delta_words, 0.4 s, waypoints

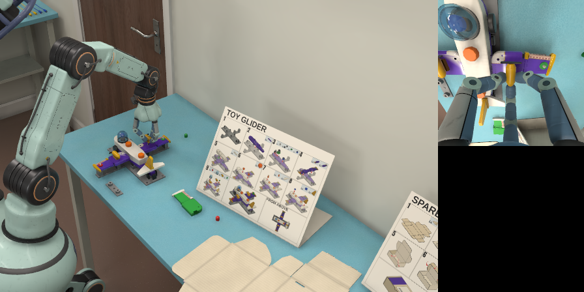R -241 1217 1780, 0 100 -1, 99 0 16, 13, tips 0 -16 146, 13 7 146, -11 6 146. Base. Camera 1300, 0 57 82, 100 0 0

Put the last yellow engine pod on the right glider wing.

R left 1 down 1 away 2 tipaway 1 close 13t500511494i487490492m511493493 B500500500
